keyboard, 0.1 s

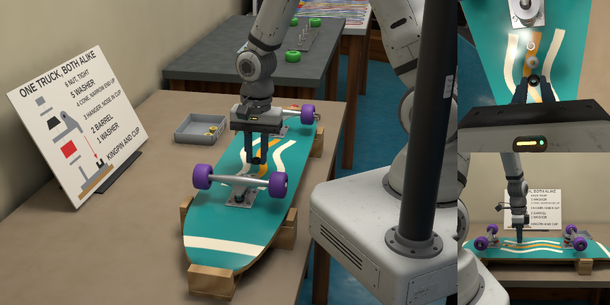R 48 563 1162, -1 100 0, -96 -1 27, 22. Base. Camera 1489, -1 43 90, 100 3 0

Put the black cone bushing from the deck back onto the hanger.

> a4 r18 s15 i1 x8
